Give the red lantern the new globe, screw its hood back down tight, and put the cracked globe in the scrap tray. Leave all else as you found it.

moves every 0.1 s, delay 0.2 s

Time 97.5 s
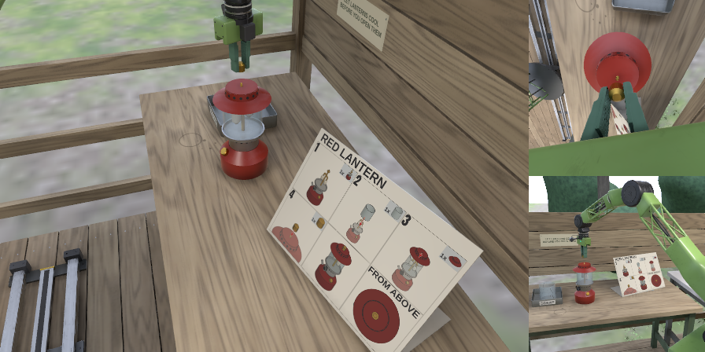C542 R484630487500600500578500563022e414524406

R500510500500499500500
R500519500
R500521500
R500516499
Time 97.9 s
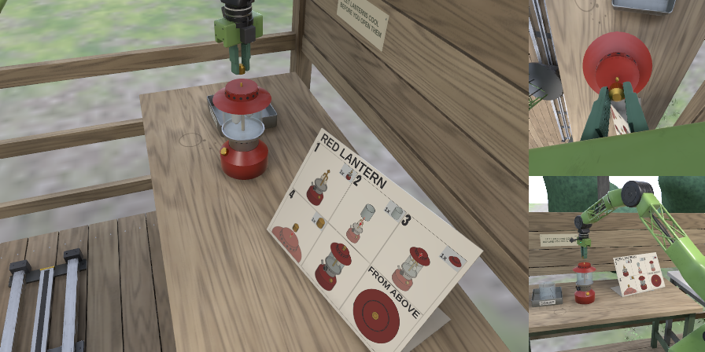C542 R484634487500600500577500564022e415525407

R500512500
R500509501500503500500
R500504500500517500500
R500501500500532500500
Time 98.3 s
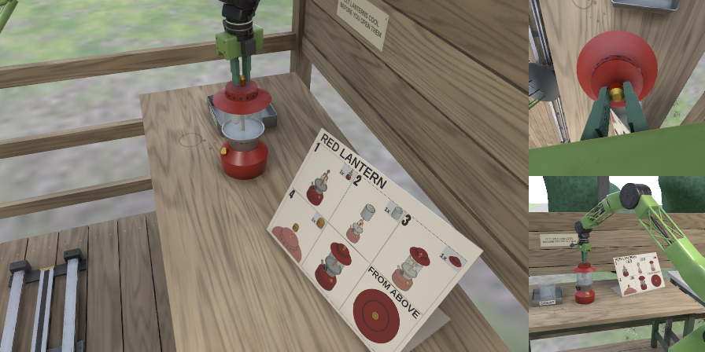C542 R484640487500600500578500562022e416527408

R500501500500538500500
R500501500500539500500
R500501500500539500500
R500501500500539500500
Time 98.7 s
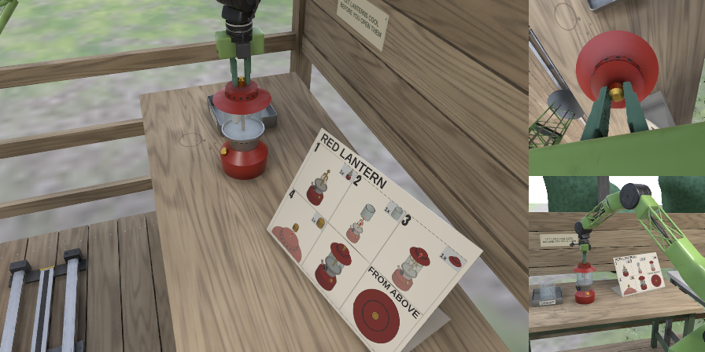C542 R484640487500600500599500513022e416527408

R500501500500539500500
R500501500500539500500
R500501500500539500500
R500501500500539500500
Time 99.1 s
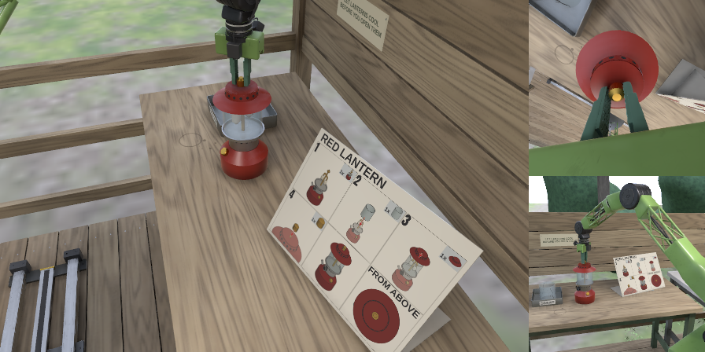C542 R484640487500600500589500454022e416527408

R500501500500539500500
R500501500500539500500
R500501500500539500500
R500501500500539500500
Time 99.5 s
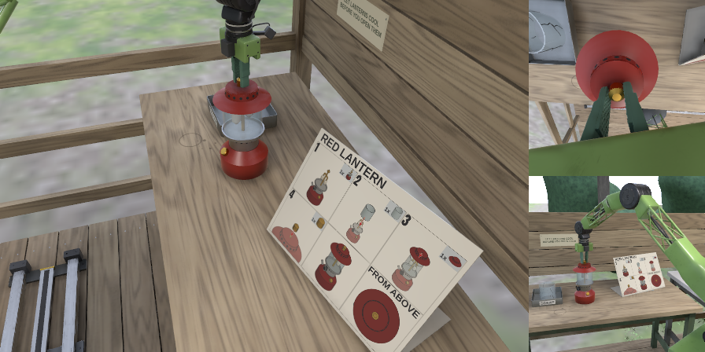C542 R484640487500600500547500412022e416527408

R500501500500539500500
R500501500500539500500
R500501500500539500500
R500501500500539500500
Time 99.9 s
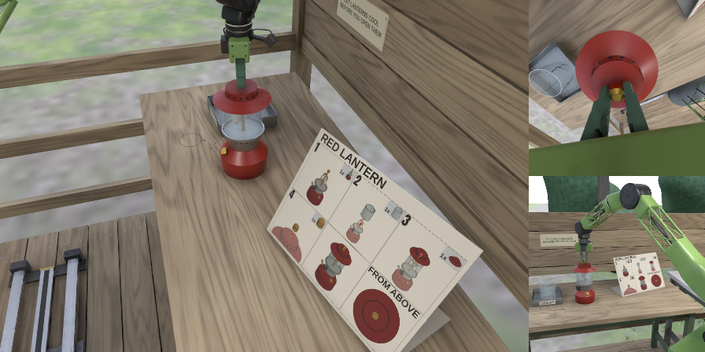C542 R484640487500600500488500401022e416527408

R500501500500539500500
R500501500500539500500
R500501500500539500500
R500501500500539500500
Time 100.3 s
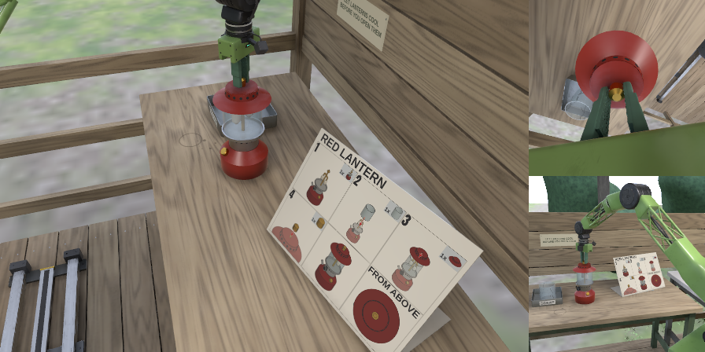C542 R484640487500600500434500425022e416527408

R500501500500539500500
R500501500500539500500
R500501500500539500500
R500501500500539500500
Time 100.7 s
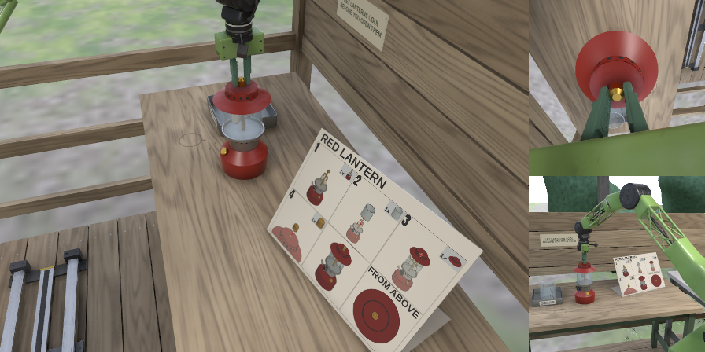C542 R484640487500600500405500469022e416527408

R500501500500539500500
R500501500500539500500
R500501500500531500500
R500501500500515500500
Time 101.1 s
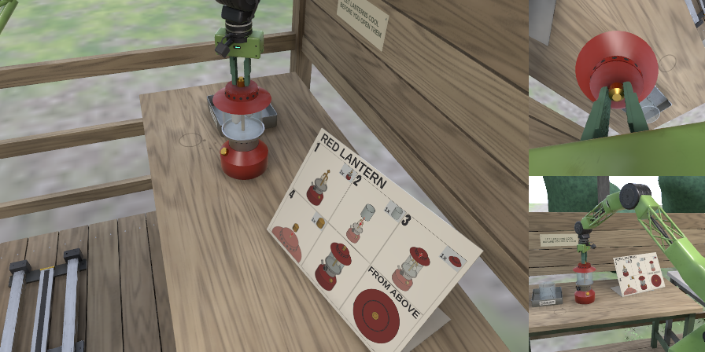C542 R484640487500600500406500535022e416527408

R500501500500504500500
hold
hold
R500501500500500500510
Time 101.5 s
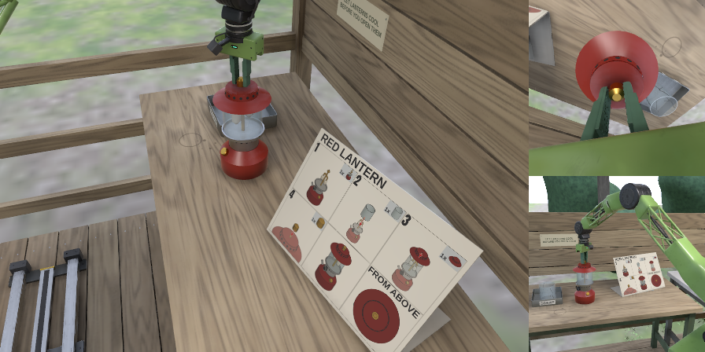C542 R484640487500600500412500548022e416527408

R500501500500500500508
hold
hold
R500499500500492500500
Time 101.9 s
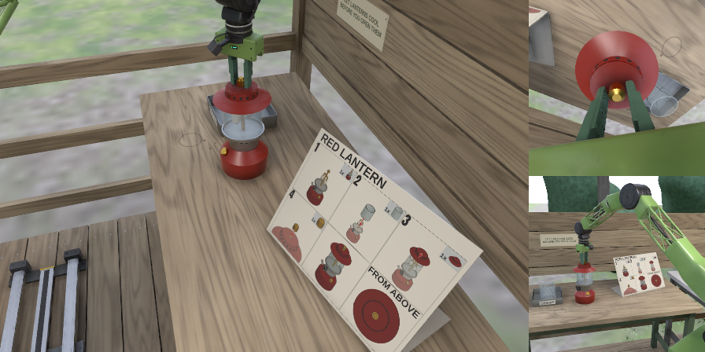C542 R484641487500600500412500548030e416527408

R500500500500475500500
R500500500500463500500
R500500500500460500500
R500500500500460500500
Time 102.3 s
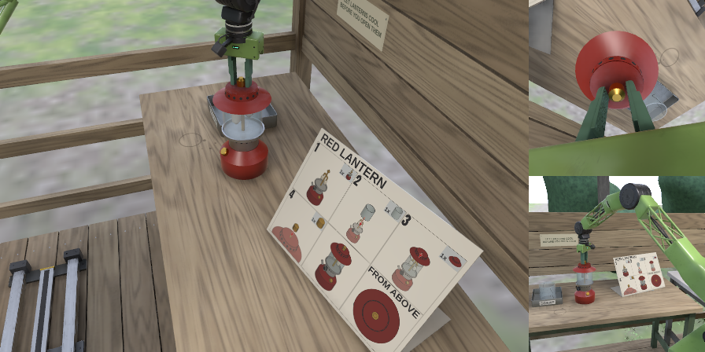C542 R484640487500600500401500517030e416527408

R500500500500461500500
R500500500500461500500
R500500500500460501500
R500500500500460501500
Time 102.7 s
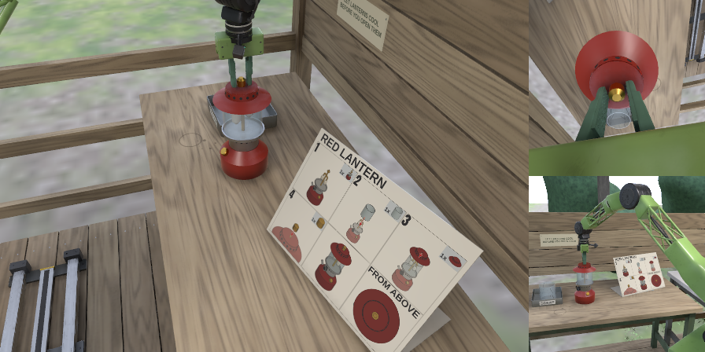C542 R484640487500600500410500457030e416527408

R500500500500460500500
R500500500500460500500
R500500500500460500500
R500501500500460500500
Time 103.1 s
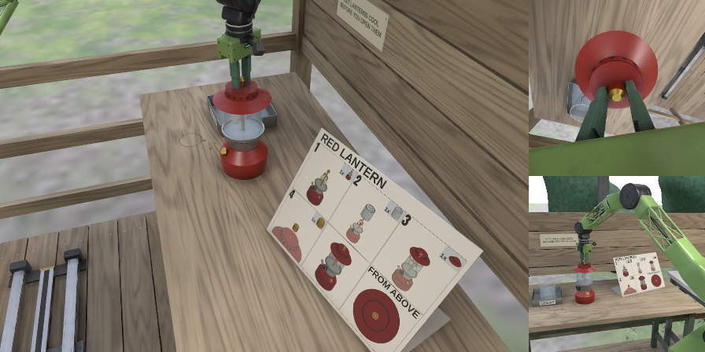C542 R484640487500600500451500413030e416527408

R500499500500460500500
R500500500500460500500
R500500500500460500500
R500500500500460500500
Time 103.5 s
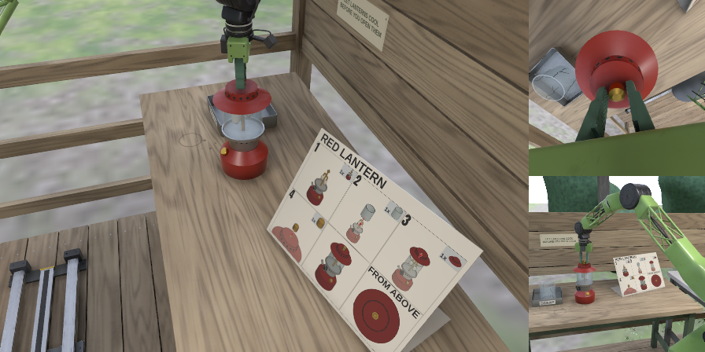C542 R484640487500600500511500401030e416527408

R500500500500460500500
R500500500500460500500
R500500500500460500500
R500500500500460500500
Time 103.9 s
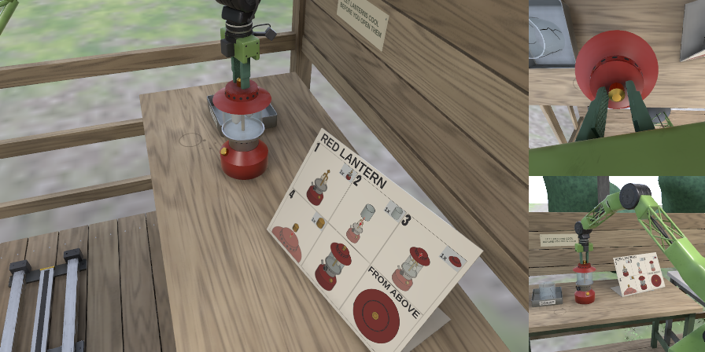C542 R484640487500600500567500426030e416527408

R500500500500460500500
R500500500500460500500
R500500500500461500500
R500500500500461500500
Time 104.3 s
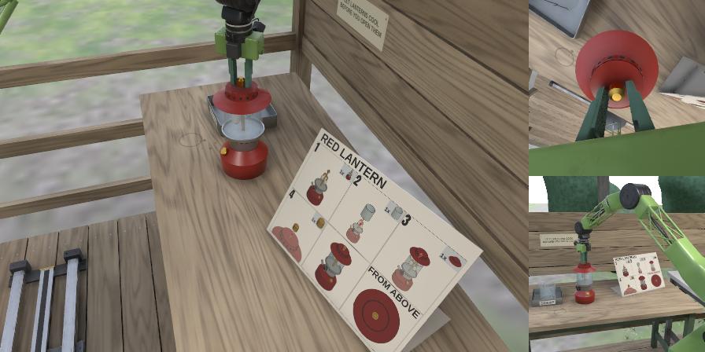C542 R484640487500600500598500479030e416527408

R500500500500460500500
R500500500500460500500
R500500500500460500500
R500500500500460500500
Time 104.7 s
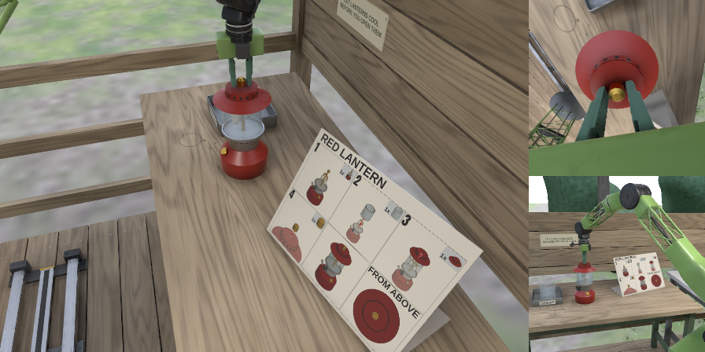C542 R484640487500600500592500539030e416527408

R500500500500460500500
R500500500500460500500
R500500500500460500500
R500500500500460500500
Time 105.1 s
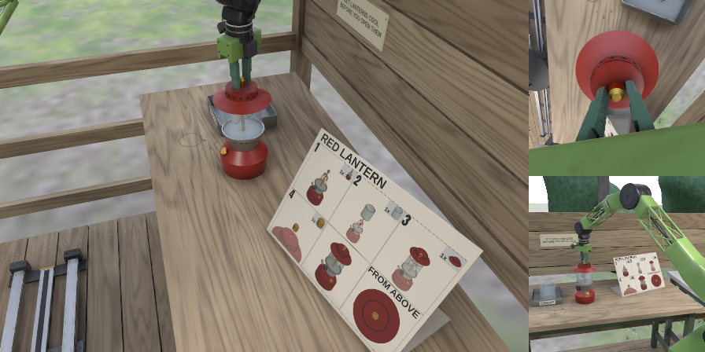C542 R484640487500600500552500585030e416527408

R500500500500460500500
R500500500500460500500
R500500501500460500500
R500500500500460500500
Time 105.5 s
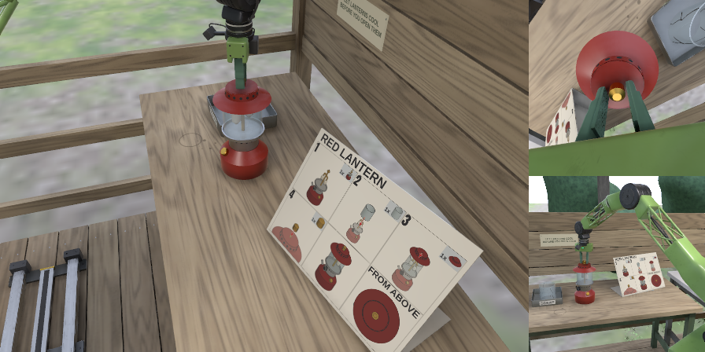C542 R484640487500600500492500600030e416527408

R500500500500461500500
R500500500500471500500
R500500500500487500500
hold
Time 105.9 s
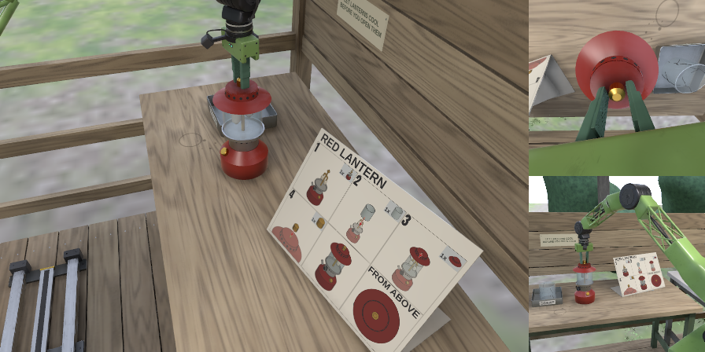C542 R484640487500600500441500581030e416527408

R500500500500500500470
hold
hold
hold
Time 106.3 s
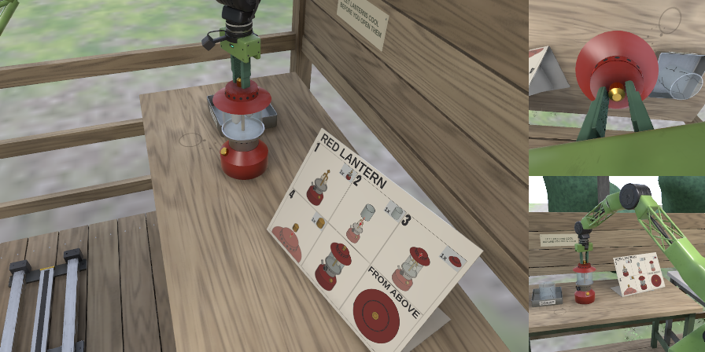C542 R484640487500600500439500579023e416527408

R500500500500501500500
R500500500500511500500
R500500500500527500500
R500500500500537500500
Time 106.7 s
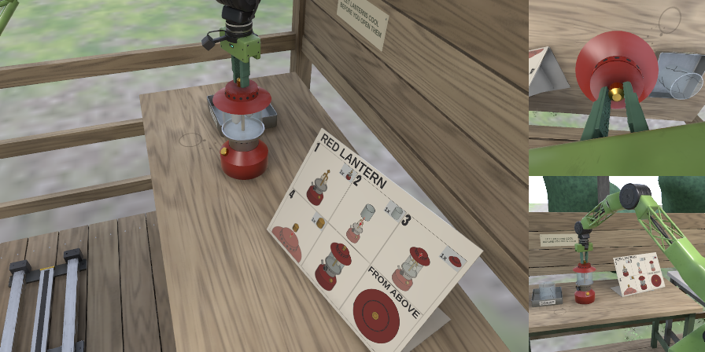C542 R484640487500600500445500583022e416527408

R500500500500540500500
R500500500500540500500
R500500500500540500500
R500500500500540500500
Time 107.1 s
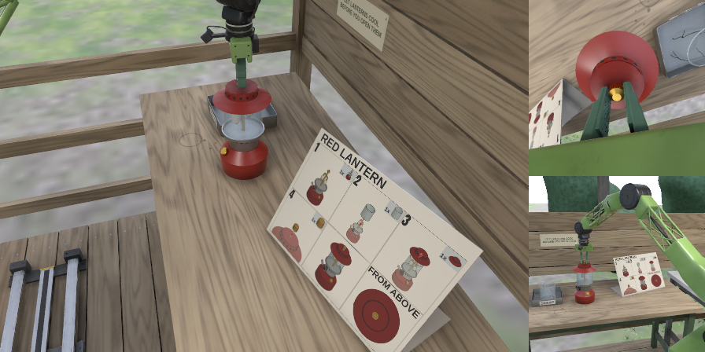C542 R484640487500600500501500600022e416527408

R500500500500540500500
R500500500500540500500
R500500500500540500500
R500500500500540500500
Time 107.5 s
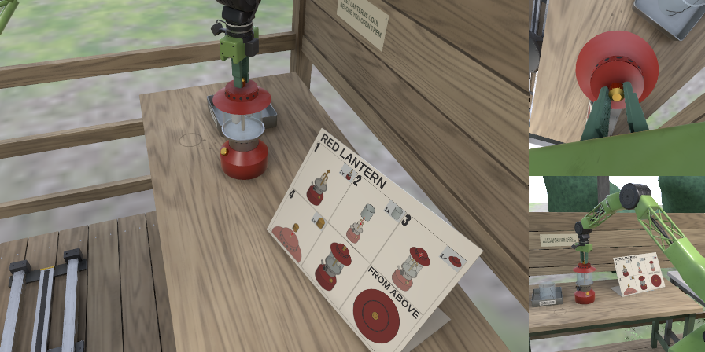C542 R484640487500600500553500585022e416527408

R500500500500540500500
R500500500500540500500
R500500500500540500500
R500500500500540500500
